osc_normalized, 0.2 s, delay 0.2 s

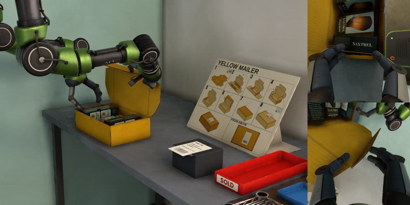R 547 -118 1039, 32 89 -31, -45 43 78, 44, tips 0 -30 145, 12 32 147, -12 28 146. L 465 114 897, 19 -56 -81, -96 5 -26, 66, tips 0 42 146, 12 -41 147, -12 -41 147. Base. Camera -445 -1479 1398, 59 76 -27, 79 -61 0

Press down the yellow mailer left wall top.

[0.012, -0.050, 0.038, 0.027, 0.197, -0.001, 0.22, 0.000, 0.000, 0.000, 0.000, 0.000, 0.000, 0.000, 0.000, 0.000, 0.000, -0.002, 0.039, 0.003, -0.023, 0.013, -0.27, 0.000, -0.007, -0.005, 0.000, 0.000, 0.000, 0.000, 0.000, 0.000, 0.000, 0.000, 0.000]
